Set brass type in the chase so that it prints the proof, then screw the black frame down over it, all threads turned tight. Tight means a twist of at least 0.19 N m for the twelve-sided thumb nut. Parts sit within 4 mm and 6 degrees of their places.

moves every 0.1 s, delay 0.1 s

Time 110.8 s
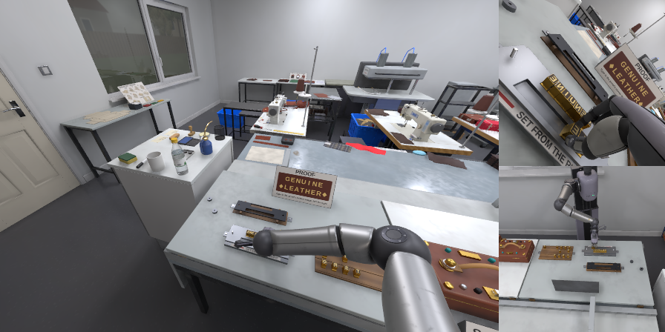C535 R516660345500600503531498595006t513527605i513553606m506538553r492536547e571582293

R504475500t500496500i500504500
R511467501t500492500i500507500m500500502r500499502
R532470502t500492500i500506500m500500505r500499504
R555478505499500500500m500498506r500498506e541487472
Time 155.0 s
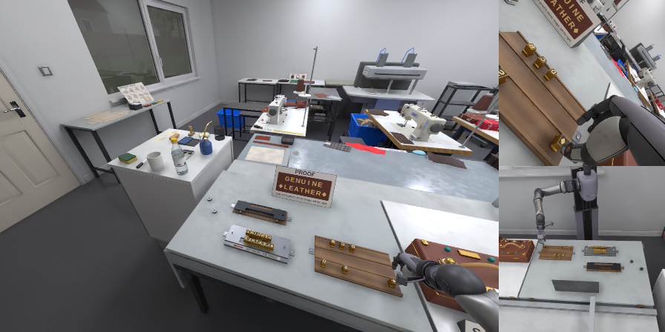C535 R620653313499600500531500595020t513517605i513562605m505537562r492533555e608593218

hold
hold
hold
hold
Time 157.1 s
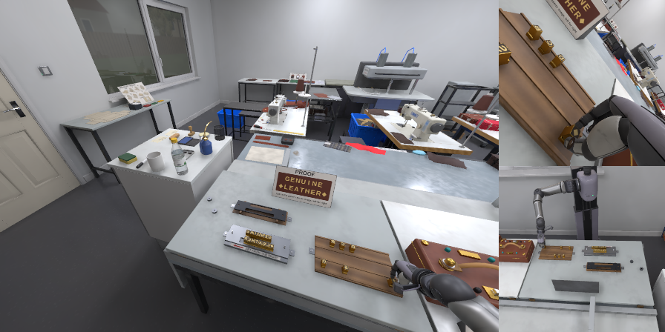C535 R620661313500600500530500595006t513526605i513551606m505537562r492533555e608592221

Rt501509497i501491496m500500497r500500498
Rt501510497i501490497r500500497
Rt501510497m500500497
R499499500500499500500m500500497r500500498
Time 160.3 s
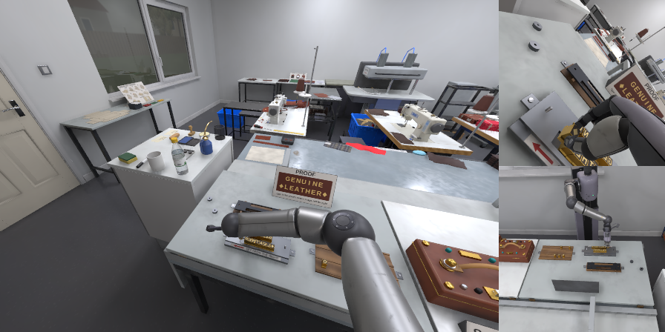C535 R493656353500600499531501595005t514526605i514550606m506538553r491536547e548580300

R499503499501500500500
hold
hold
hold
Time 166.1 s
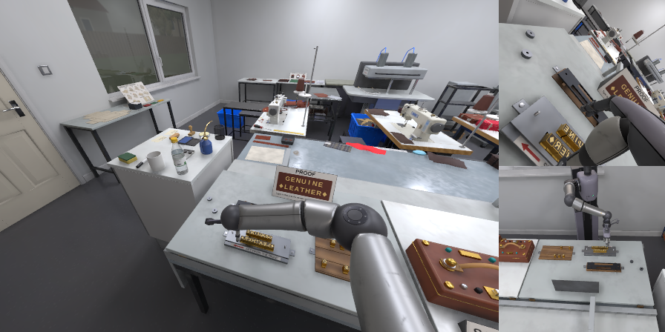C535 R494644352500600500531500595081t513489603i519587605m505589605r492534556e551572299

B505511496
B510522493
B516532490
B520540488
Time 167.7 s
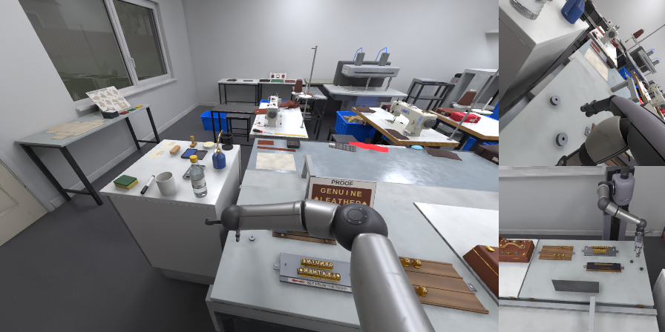C535 R495644352500600500531500595081t513489603i519587605m505589605r492534556e553572299

B503506498
hold
hold
hold
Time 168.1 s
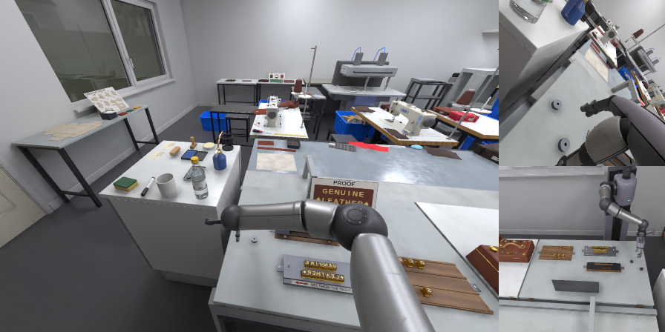C535 R494644352500600500531500595081t513489603i519587605m505589605r492534556e551572299

hold
hold
hold
hold
R500499499
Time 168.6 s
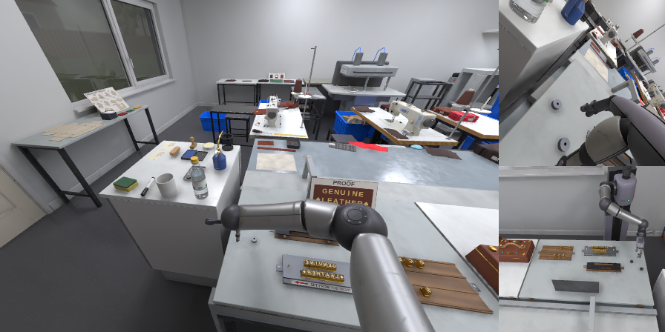C535 R494644352500600500531500595081t513489603i519587605m505589605r492534556e551572299

R505501502500499499500
R518504508499498499500e508495498
R538508515499495498500e517488495
R560510522498493497500e526482491
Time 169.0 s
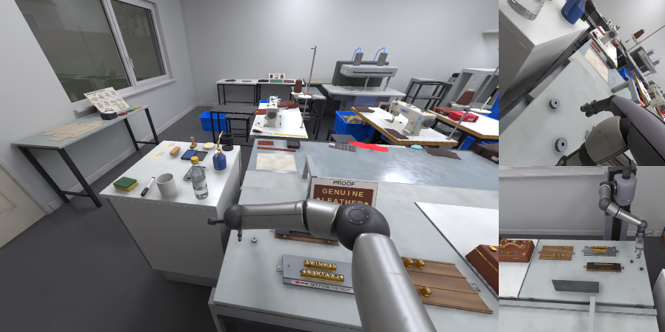C535 R499645354501600499529501596081t513489603i519587605m505589605r492534556e554571299

R581511526498492497500e534479487
R597509525498492498500e540476482
R606506520499492500500e542475478
R607502513501493502500e542477475
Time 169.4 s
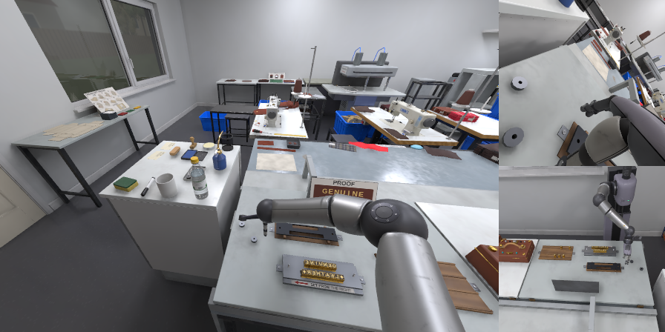C535 R528649362504600497520502598081t513489603i519587605m505589605r492534556e565564294

R598499506502494503500e538481475
R582497500502496503500e531486478
R559497497502497502500e522491483
R535497497e513494489
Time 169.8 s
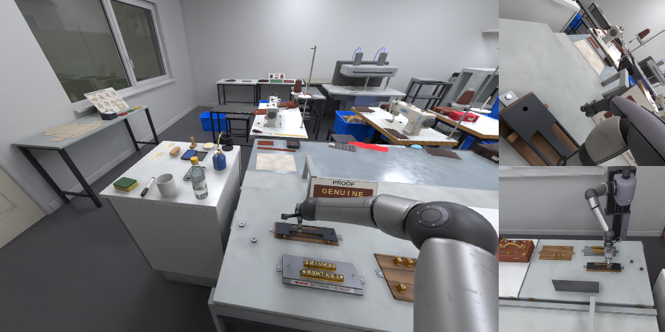C535 R556649364500600499515501599081t513489603i519587605m505589605r492534556e576559286

hold
hold
hold
hold
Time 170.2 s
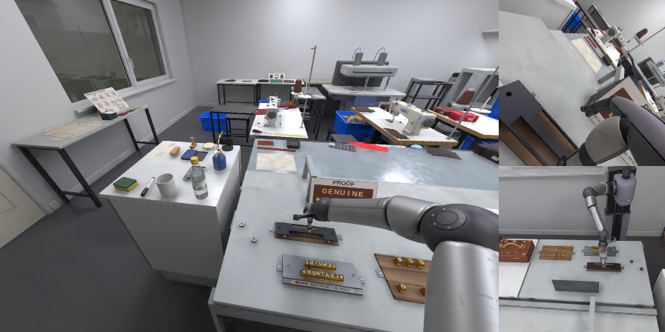C535 R560649363500600500514500599081t513489603i519587605m505589605r492534556e578558285

R500511499t500504501i501496500m500495500
R501522498i501495500m500494500
R501532497t500504501i500496500
R502533498t500506500i500500499m501495500
R501529498t500505500i500503498
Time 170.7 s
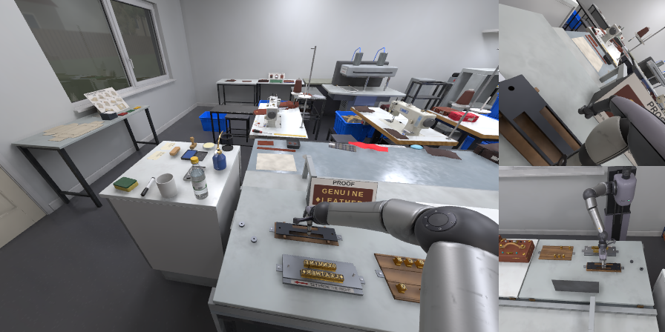C535 R561656363500600500514500599075t513494604i520579607m505584605r492534556e577563287

R500522499
R500515499t500502500i500506498m500498500
R499509499t500507501i500503499m500496500r500500498
R499505499t499500500i500503498m500499500r500499500
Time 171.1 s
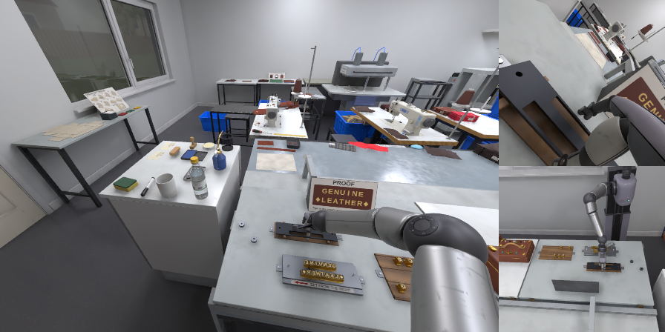C535 R561663363500600500514500599069t513499604i519580607m506580605r492534556e577568288

Rt500499500i501502498r500499500
Rm500502500r500500501
hold
Rt500501500i500503499m500500501
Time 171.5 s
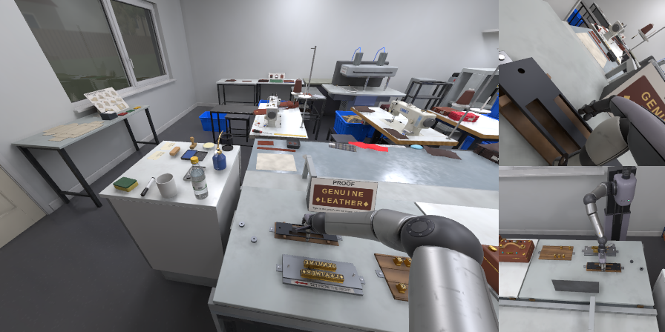C535 R561664363500600500514500599069t513499605i520581606m506580605r492533555e577569289

Rt500499500i500499500
Rt500505500i500494500m500495500
Ri500494500
Ri500495500m500495500
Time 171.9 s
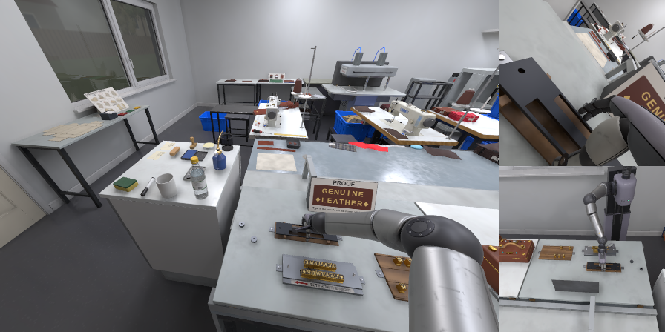C535 R561664363500600500514500599062t513502605i520577605m506576605r492534556e577569289

Rt500504500i500494500m500495500
Rt500499500i500494500m500495500
Ri500494500m500498500
Rt500505500i500498500m500498500
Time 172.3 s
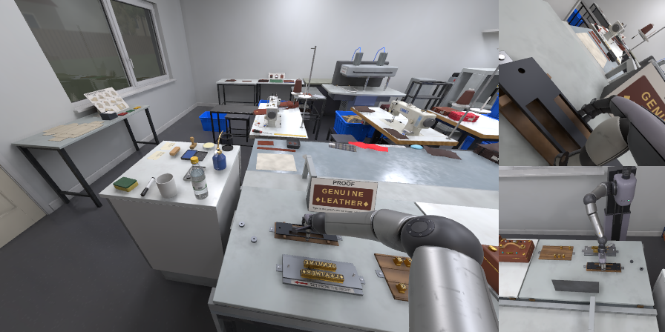C535 R561664363500600500514500599058t513502604i520572605m506572605r492534556e577569289

Rt501518499i499495500m500495499r500500498
R499498499500499500500t501528497i499491500m499489498
Rt502528497i499488500m499488498r500500497
Rt502528496i499485499m499485497
Rm500485497r500500498
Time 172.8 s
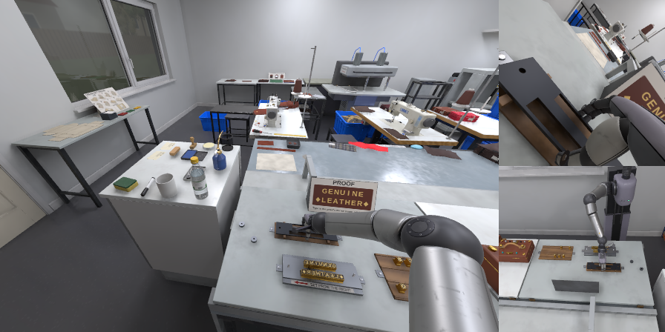C535 R561664363500600500513500599054t513506605i520573605m505573605r492534553e577569289

R499497499t501527496r500500498
R499494499501501500500r500500498
R499489499
R499482498r500500498
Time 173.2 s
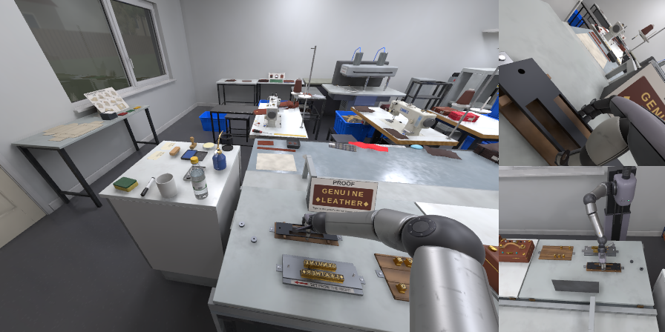C535 R561663363500600500514500599054t513505605i520572605m505572605r492534551e578568288

R501477491
R502475479
R504479464r500501498
R505486450
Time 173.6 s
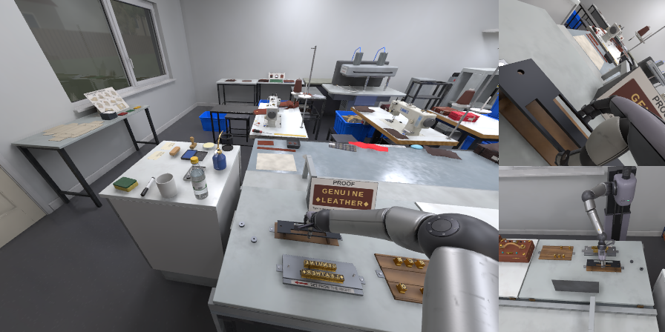C535 R562656358500600500514500599054t513505605i520572605m505572605r492534549e582562283

R505492444499500500500
R504495445
R503497452r500501499
R502498462500500500500
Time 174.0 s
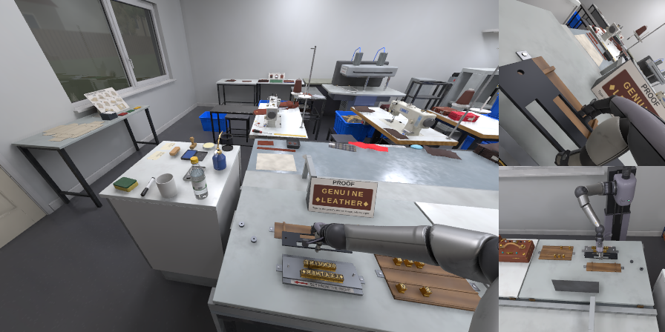C535 R564654341500600500514500599054t513505605i520572605m505572605r492535547e593561271

R501499473
hold
hold
R499499498
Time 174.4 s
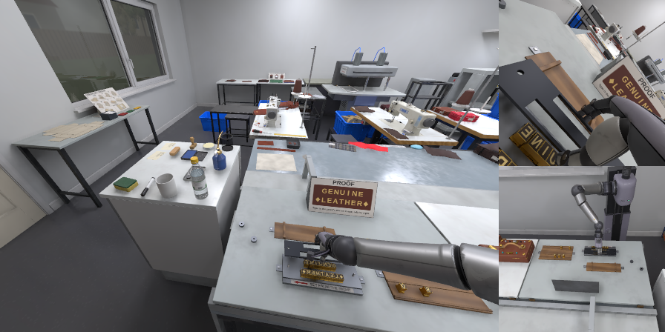C535 R564654334500600500514500599054t513505605i520572605m505572605r492536547e597562266

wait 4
R500498500
hold
hold
hold
R498501483500500502500
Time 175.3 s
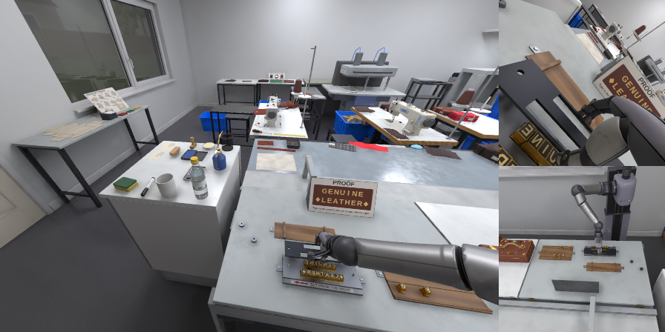C535 R565654334500600500514500599054t513505605i520572605m505572605r492536547e598562266

R496503469501500503500
R494506463
R494508468501500502500
R495507480
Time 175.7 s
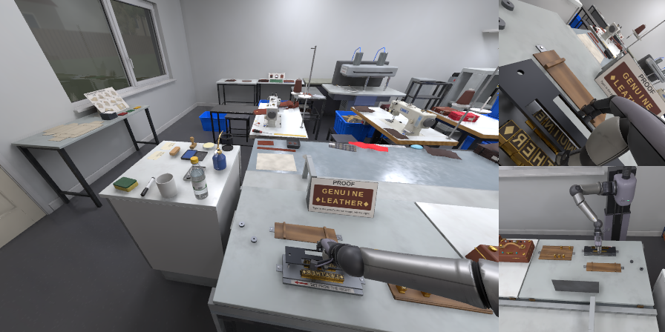C535 R564656326498600501514499599054t513505605i520572605m505572605r492536547e603566258

hold
hold
hold
hold
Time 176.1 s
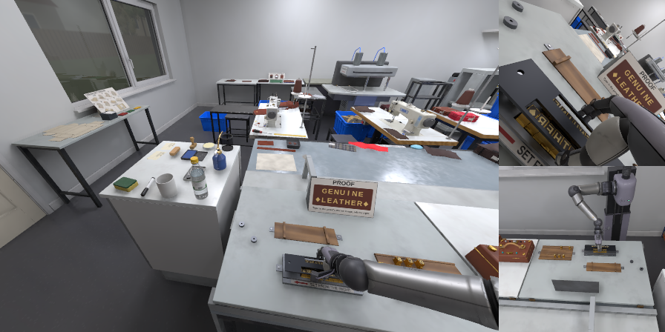C535 R563657322497600501514499599054t513505605i520572605m505572605r492536547e604568256

hold
R499500499499500501500
R500501499498500501500
R500502499
R499504499
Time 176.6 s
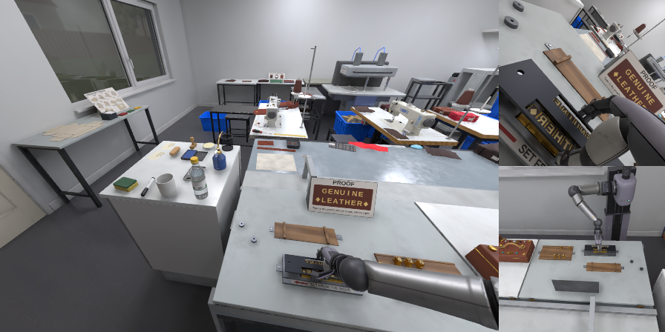C535 R563658322496600500514501599054t513505605i520572605m505572605r492536547e604568257

R499505499
R499506500
R499506500
R499506500
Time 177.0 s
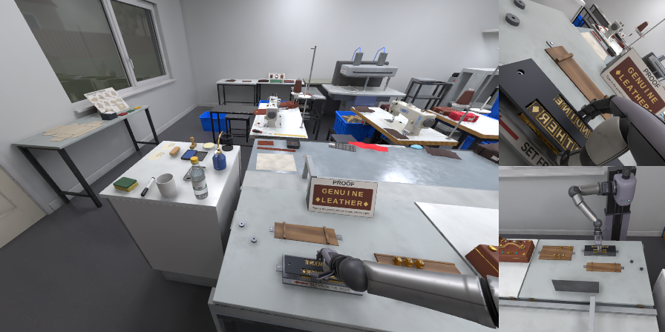C535 R563660322496600499514501599054t513505605i520572605m505572605r492536547e603569258

R499506500
R499506499
R499504499
hold
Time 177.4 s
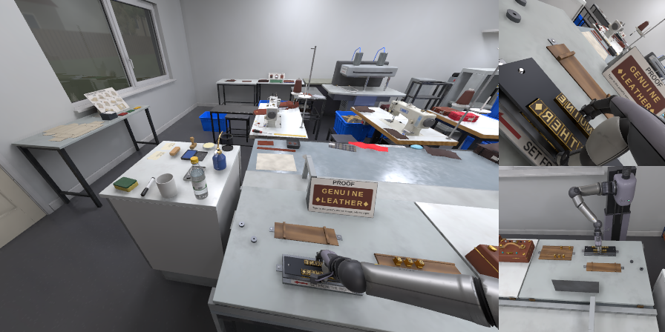C535 R563662322496600499514501599054t513505605i520572605m505572605r492536547e603570259

R499499500
hold
hold
hold
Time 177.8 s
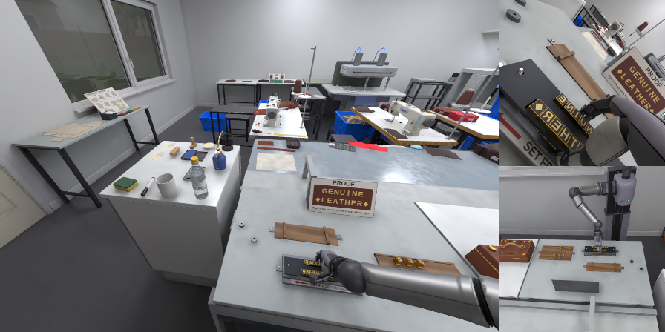C535 R563662322496600500514501599054t513505605i520572605m505572605r492536547e603569259

hold
hold
R500500499
R500502499500500502500
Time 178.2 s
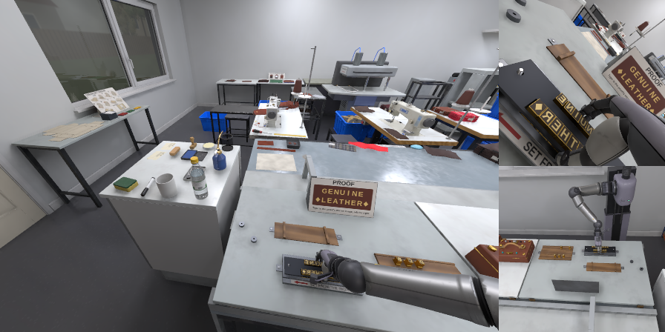C535 R563661322496600499514501599054t513505605i520572605m505572605r492536547e603569259

hold
hold
hold
R499502500499500501500
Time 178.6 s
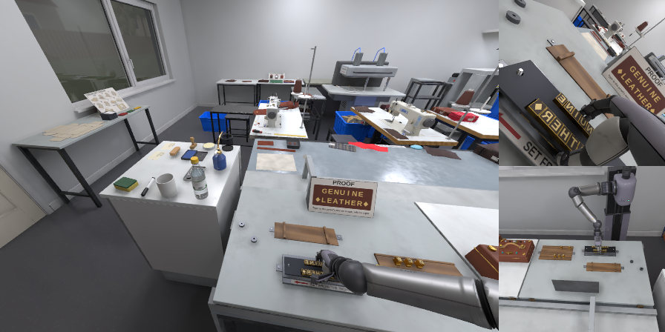C535 R563662322495600500514501599054t513505605i520572605m505572605r492536547e604570258

Rm500487499
hold
hold
Rt501521498i500490499m500490499
R499500500499499500500t500507500i500497500m500497500
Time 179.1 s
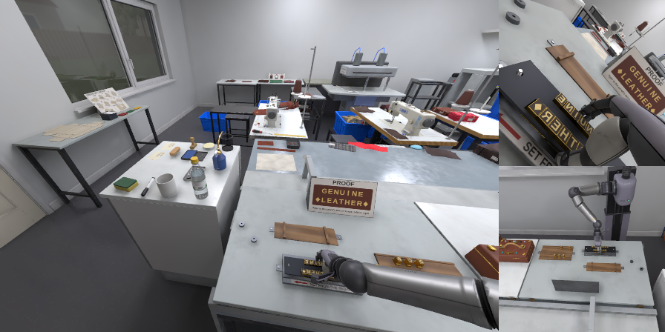C535 R563662323494600500514501599054t513505605i520572605m505572605r492536547e604570258

Rt500499500i500501500m500501500
R499499500t500498500i500502500m500502500
R499496500t500498500i500504500m500504500
R499490499t500497500i500504500m500505500
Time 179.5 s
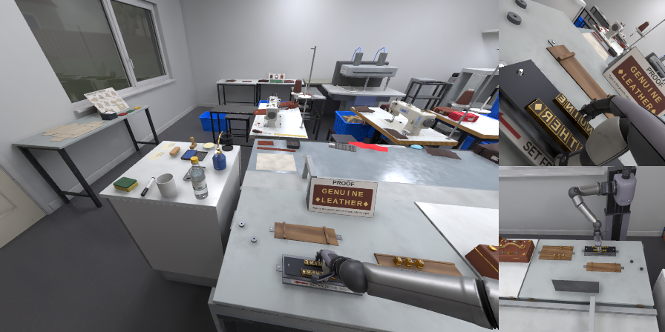C535 R563661322494600499514502599059t513502605i520574605m505574605r492536547e604570258

R499480499500500499500t500495500i500507500m500507500r500499504
R499469499500501498500t500496500i500505500
R499459500501500496500t500498500r500500505
R498454500501500495500r500499505
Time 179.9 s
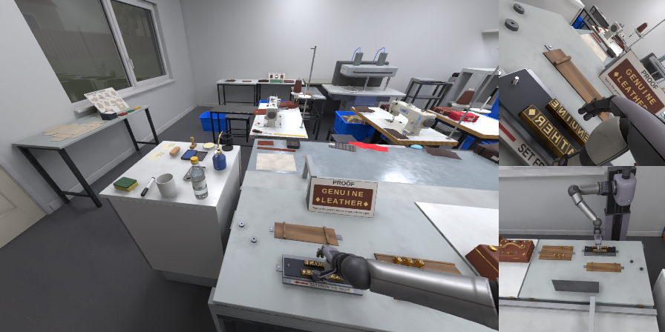C535 R563653322496600500514501599070t512498605i520580605m505580605r492535551e604566254

R498464499500500495500r500499504
R498479499500500497500r500499503
hold
hold
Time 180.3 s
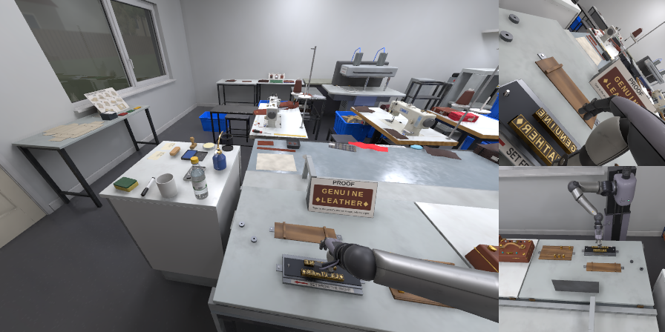C535 R563644322500600500514500599070t512498605i520580605m505580605r492534555e604561251

hold
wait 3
R499500501
hold
hold
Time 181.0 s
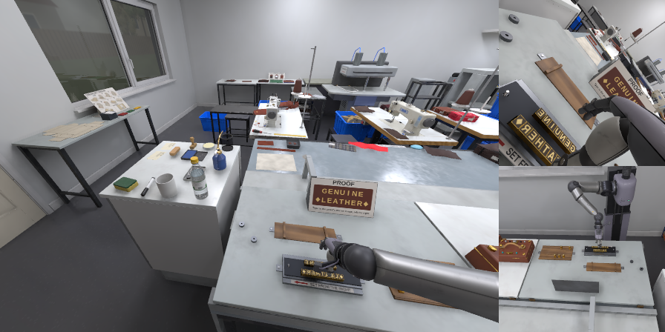C535 R563644322500600500514500599070t512498605i520580605m505580605r492534555e604561252

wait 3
R501500500499500499500
R505502500497500497500
R510504501494499495500
R514506501491498493500e491488512
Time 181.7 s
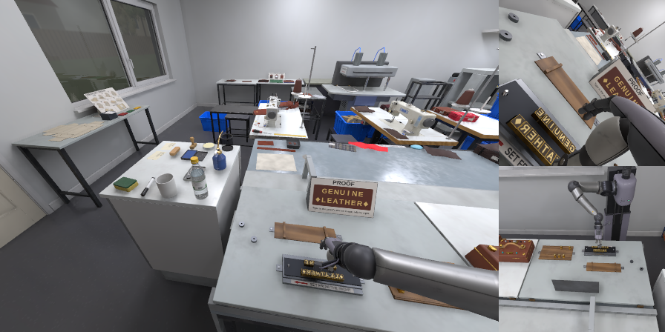C535 R564645322501600498514501599070t512498605i520580605m505580605r492534555e603560253

R518507503488498492500e489487515
R521507504486497491500e487486518
R522506506484496491500e483485522
R521504508483495491500
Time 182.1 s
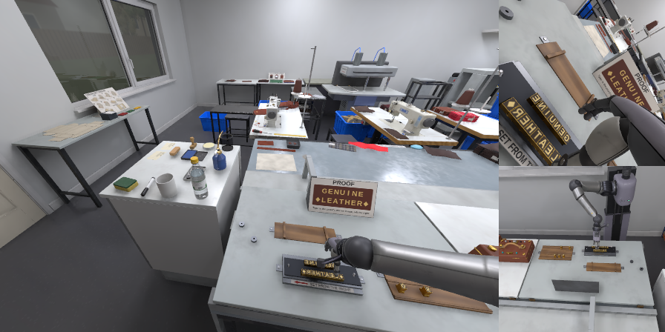C535 R570647323510598485512514598070t512498605i520580605m505580605r492534555e599555258

R517501512483494492500
R511497517483493494500e472484531
R504495523485491496500e467486535
R494493529486489498500e463488537
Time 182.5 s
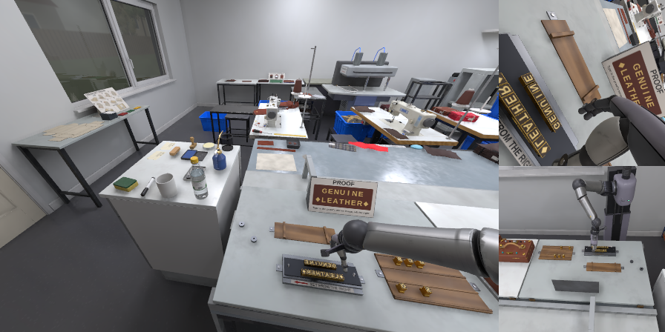C535 R577647326520592468507532595070t512498605i520580605m505580605r492534555e590550268

R484491535489487501500e459492538
R472490540492485504500e456496538
R460490545496483506500e454499536
R448490549499481508500e452503534
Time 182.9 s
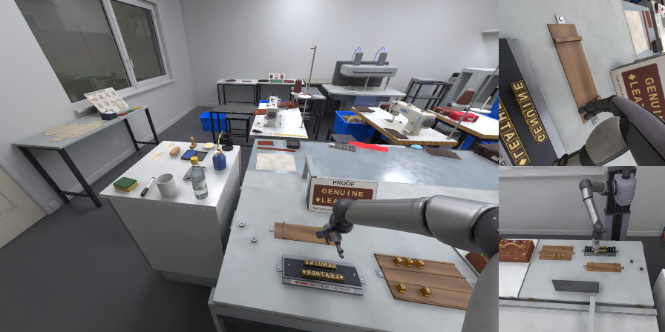C535 R572645337524588459493543590070t512498605i520580605m505580605r492534555e577548280

R437490551502480510500e451507532
R427491551505478512500e450511530
R420491549507477513500e451513525
R415491545509477514500e452515522
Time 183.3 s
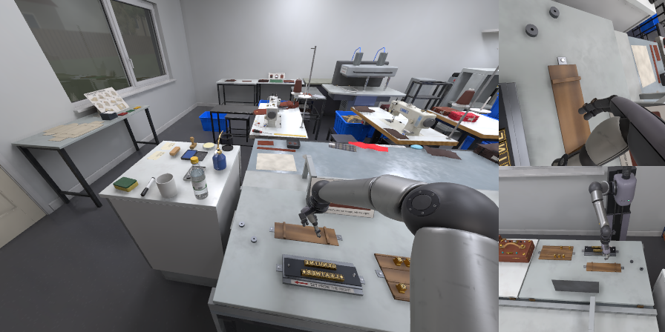C535 R553642354523591466469540586070t512498605i520580605m505580605r492534555e561551290

R412491540511478514500e454517519
R412491534512479514500e457517515
R415491528512480514500e460517511
R421490522512482513500e464516509
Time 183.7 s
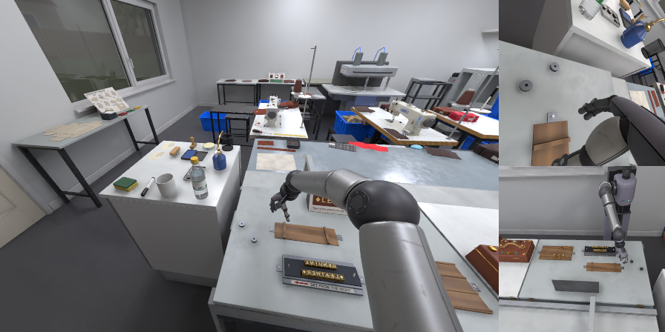C535 R525640368515597482443524579070t512498605i520580605m505580605r492534555e546556296

R429491517511484512500e469515506
R438491512510487511500e475513504
R450492508508490509500e480511503
R463494505506493507500e485508501
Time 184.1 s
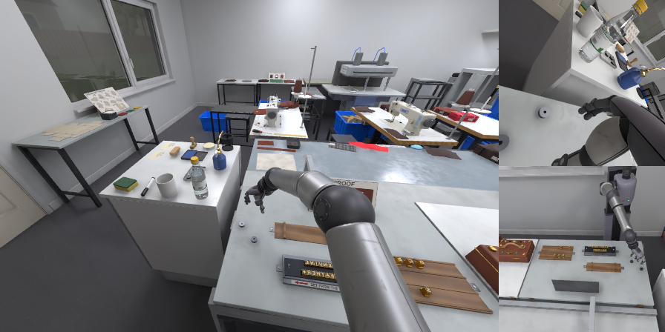C535 R502637374505600495428507569070t512498605i520580605m505580605r492534555e537561298

R476495502504495504500e491505501
R487497500
R494498500501499501500
hold
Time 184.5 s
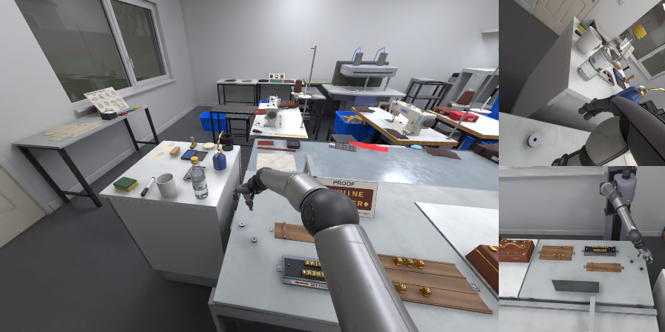C535 R494636375500600500424501566070t512498605i520580605m505580605r492534555e535562298

hold
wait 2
R500499498
R501499497
hold
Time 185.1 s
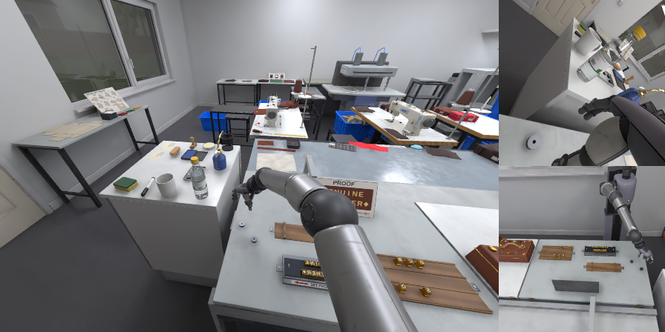C535 R494636375500600500425500566070t512498605i520580605m505580605r492534555e535562298

hold
hold
hold
R499512498t500508500i500492500m500491501
R498527498t500511500i500489500m500487501
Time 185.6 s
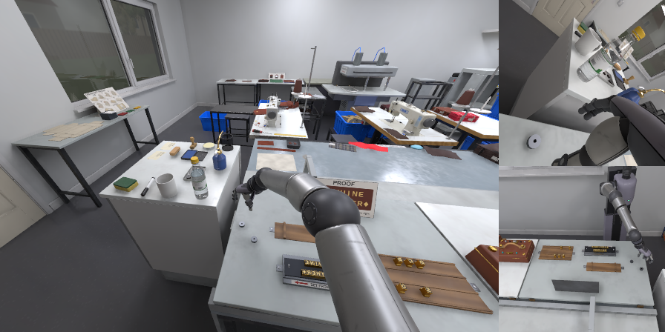C535 R494637375500600500425500566068t513499605i520579606m505579605r492534555e535562298

R496546497t500511500i500489500m500488500
R495556498t500510500i500496500m500495500
R495556497t500503500i500495500m500496500
R496547497t500503500
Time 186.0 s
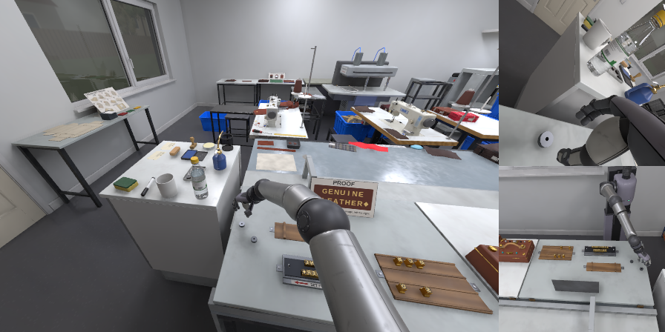C535 R493653375500600499424500566045t513511605i520569606m505568606r492534555e534574300

R498530497i500498500
R499515498t501511498i499495499m500494498r500500499
Rt500502500i500498500m500498500r500500501
Ri500499500m500501500
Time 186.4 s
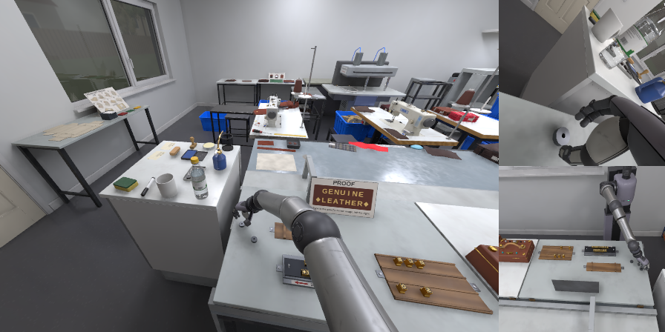C535 R493660374500600500425500566034t513517604i520564605m505563605r492534555e533580300

Ri500502500r500500501
R499499499
Rt500499500i500501500
hold
hold
R499499499
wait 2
R499507499t500505500i500495500m500495500
